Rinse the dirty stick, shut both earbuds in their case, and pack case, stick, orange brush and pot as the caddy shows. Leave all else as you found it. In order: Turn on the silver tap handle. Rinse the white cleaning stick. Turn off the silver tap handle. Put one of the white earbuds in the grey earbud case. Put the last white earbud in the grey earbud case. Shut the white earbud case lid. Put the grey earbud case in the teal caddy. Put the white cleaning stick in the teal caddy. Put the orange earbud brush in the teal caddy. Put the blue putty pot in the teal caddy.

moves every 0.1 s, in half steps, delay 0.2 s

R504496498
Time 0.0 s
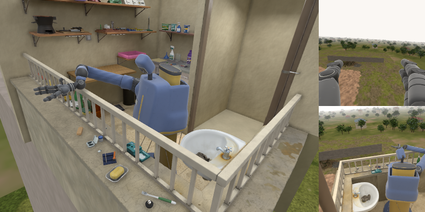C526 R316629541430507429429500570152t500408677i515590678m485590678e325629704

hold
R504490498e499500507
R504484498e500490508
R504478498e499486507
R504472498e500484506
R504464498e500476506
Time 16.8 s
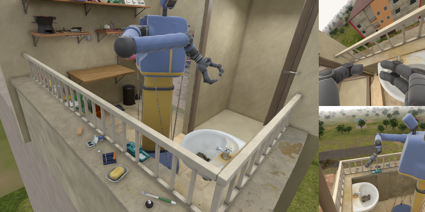C526 R610595564575560472434559453038t500469659i515530660m485530660e460543521

R518548490522528488500
R517548488522528488500
R515548487521528489500
R514548488522528491500
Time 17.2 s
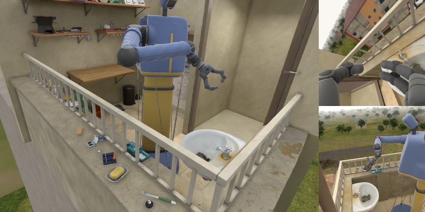C526 R614606561573559466433571479038t500469659i515530660m485530660e463557523

R515548490524528489500
R515548487524528489500
R514548485524526489500
R514550485524528489500
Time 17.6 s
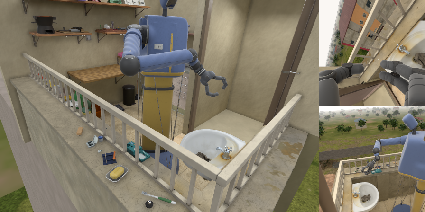C526 R616617558570560462437578506038t500469659i515530660m485530660e465569525

R514548485524528489500
R515548487524526489500
R514550483522528491500
R514550483522528491500
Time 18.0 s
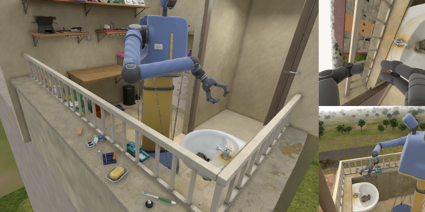C526 R619628554567562459448579533038t500469659i515530660m485530660e466583529

R515550481525526491500
R515550481525526491500
R515548481525528491500
R515548481524528492500
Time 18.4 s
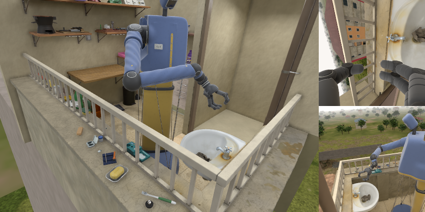C526 R622640549563565458462573557038t500469659i515530660m485530660e467596534

R514550480524526492500
R515550478522526491500
R515548478524528492500
R516548477524528492500
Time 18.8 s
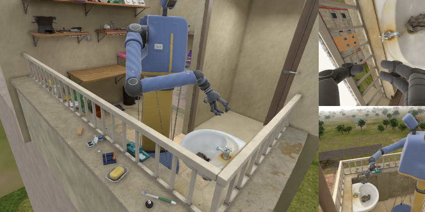C526 R624651544558569458480563575038t500469659i515530660m485530660e468607540

R518548475524528492500
R518548478524528492500
R518546478524528492500
R516546477524528492500
